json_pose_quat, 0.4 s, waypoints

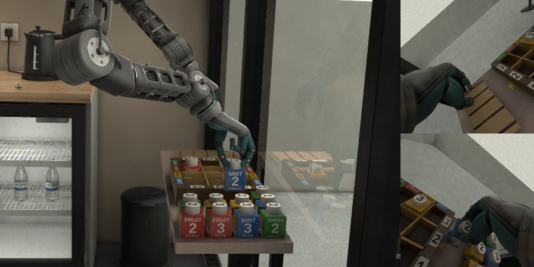R 381 -189 135, 9 0 -100, 100 0 9, 27, tips 15 24 124, 24 66 126, 6 67 125, -10 41 58. L 355 290 165, 0 0 -100, -98 18 0, 20, tips 15 -29 124, 24 -64 125, 6 -64 125, -10 -40 66. Base. Camera 116 -1829 582, 10 97 -22, 99 -10 4
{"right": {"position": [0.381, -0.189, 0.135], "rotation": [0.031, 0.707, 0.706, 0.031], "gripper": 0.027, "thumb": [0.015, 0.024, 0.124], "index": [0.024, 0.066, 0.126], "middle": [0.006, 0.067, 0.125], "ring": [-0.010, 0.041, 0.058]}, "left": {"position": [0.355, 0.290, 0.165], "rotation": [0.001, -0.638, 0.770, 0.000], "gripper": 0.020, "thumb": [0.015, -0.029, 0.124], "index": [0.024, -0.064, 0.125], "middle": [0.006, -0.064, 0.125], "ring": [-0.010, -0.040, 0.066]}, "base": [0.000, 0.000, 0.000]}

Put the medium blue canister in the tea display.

{"right": {"position": [0.360, -0.114, 0.139], "rotation": [0.029, 0.709, 0.704, 0.026], "gripper": 0.013, "thumb": [0.016, 0.037, 0.121], "index": [0.023, 0.058, 0.124], "middle": [0.006, 0.062, 0.124], "ring": [-0.010, 0.041, 0.057]}, "left": {"middle": [0.005, -0.065, 0.125]}}
